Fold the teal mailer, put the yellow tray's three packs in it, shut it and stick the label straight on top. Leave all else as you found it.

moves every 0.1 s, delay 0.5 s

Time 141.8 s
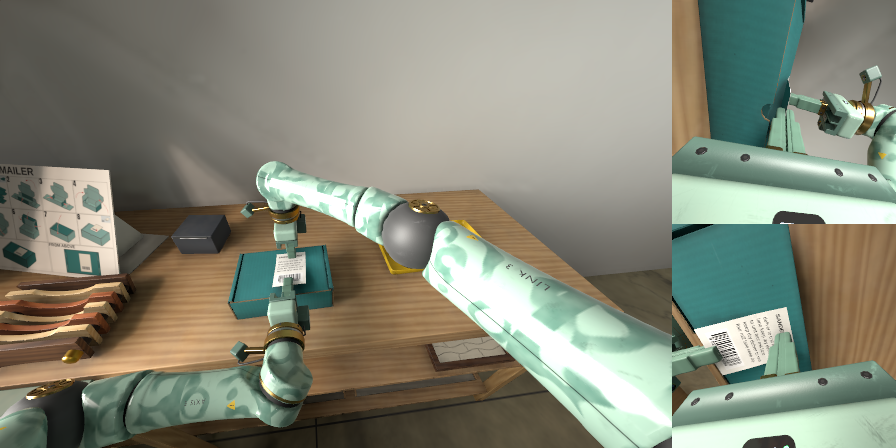C539 R477610354501600500484500599000e533550309 L478606331484514598498401514000e415593264 E490539

hold
L500497499500500500512
R500503500 L501495497
L502494488
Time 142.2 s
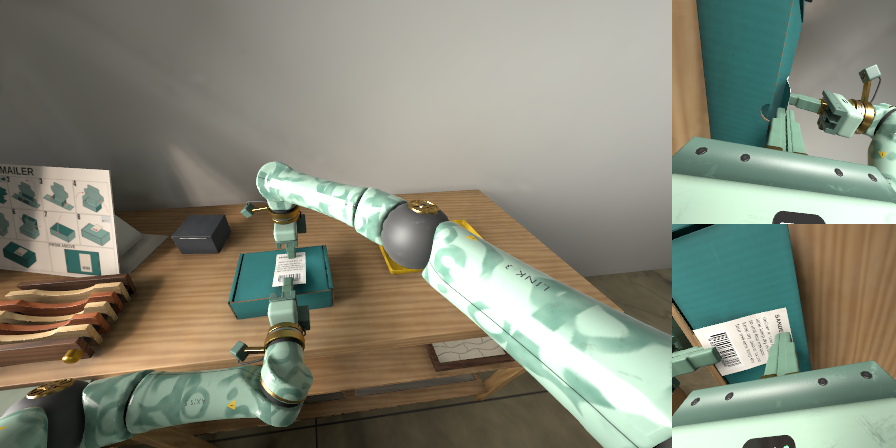C539 R477610354500600500484500599000e533550309 L477606331484514598498401514000e415593264 E490539

L503494478
L503498473
L503503474499500500488
L504514483495500499500
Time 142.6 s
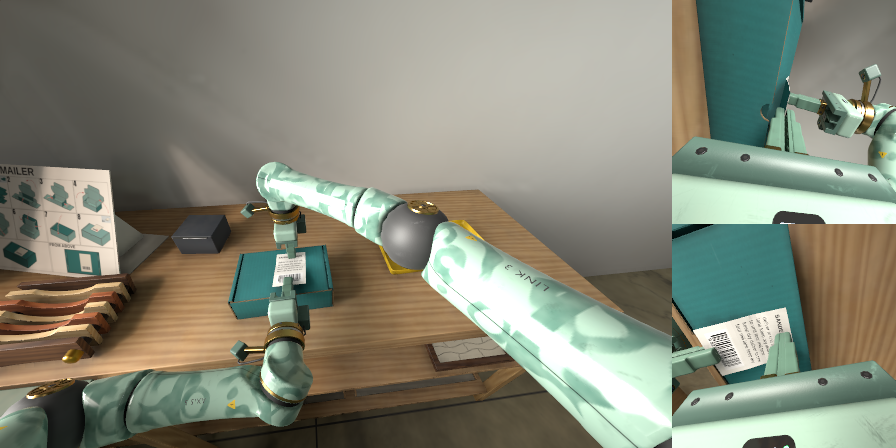C539 R477610354501600500484500599000e533550309 L477605331484514598498401514012e415593264 E490539

L505523494491500498500
L503524503491500498500
R500503498 L500519508493500499500
R501504491 L499511506496500500500
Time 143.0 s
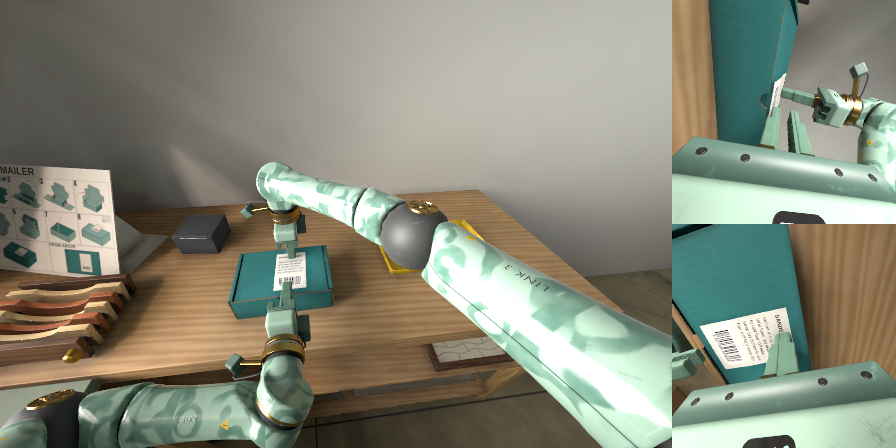C539 R477610354501600500484500599000e533550309 L479604322484514598498401514012e416598259 E490539

R502504483 L500503502498500500500
R504504478
R504504476 L500499501
R504504476
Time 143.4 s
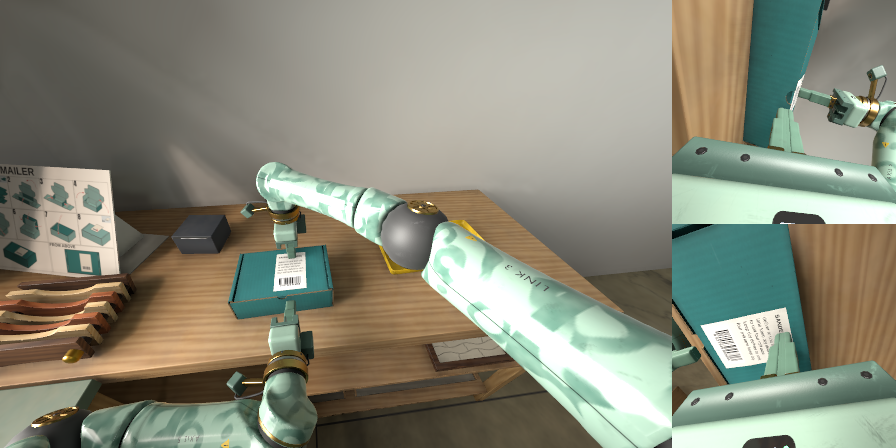C539 R477610354501600501484500599000e533550309 L480613320485525596496403525000e417599258 E490539

R504504476
R504504475
R504504476
R504504476
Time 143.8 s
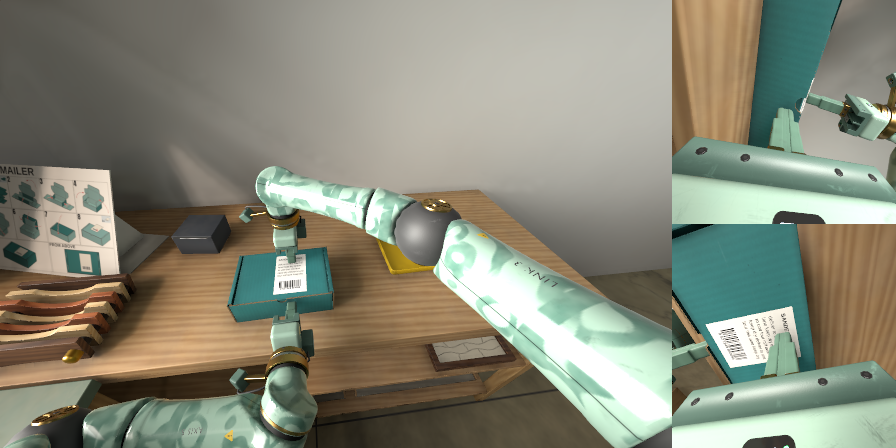C539 R478610348500600502484498599000e542551312 L480615321485528595496404528000e417599258 E490539

R504503477
R503497484
R501491493
R500490498
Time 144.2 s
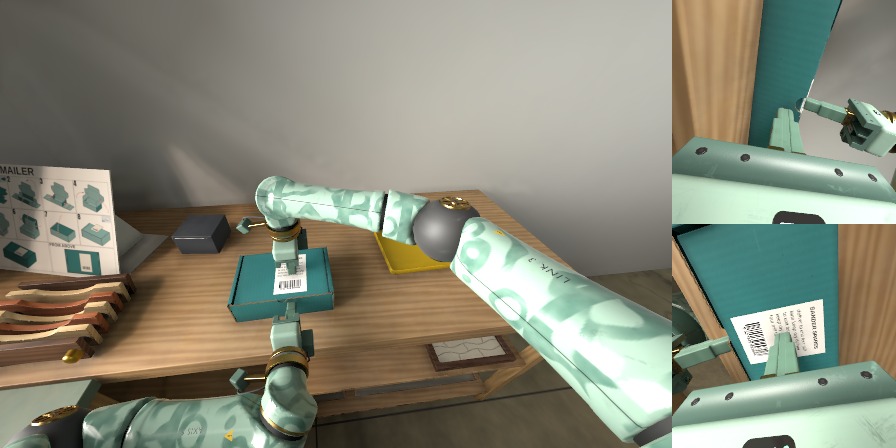C539 R480610339500600502484498599000e548552314 L480615321485528595496404528000e417599258 E490539

hold
hold
hold
R515490505500500500510 L496496492
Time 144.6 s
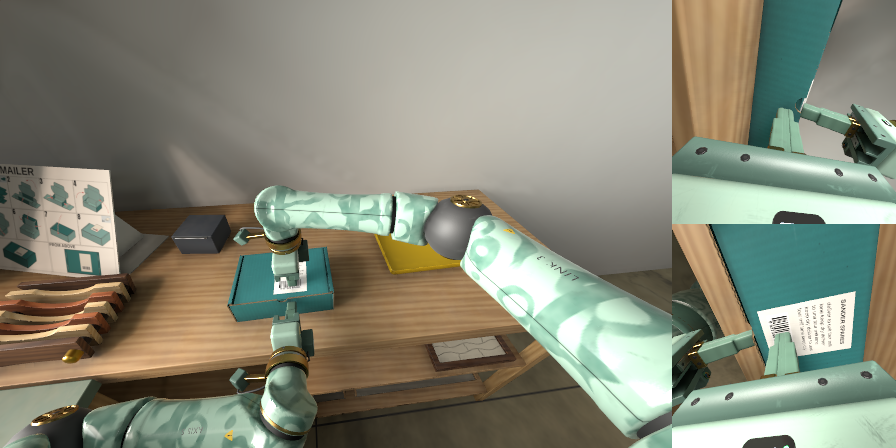C539 R481610332500600501484499599000e550551315 L480615321485528595496404528000e417599258 E490539

R531480509500500500516 L491490485
R539475511 L481477486
R539476511500500500508 L471466492
R538475512 L459468499
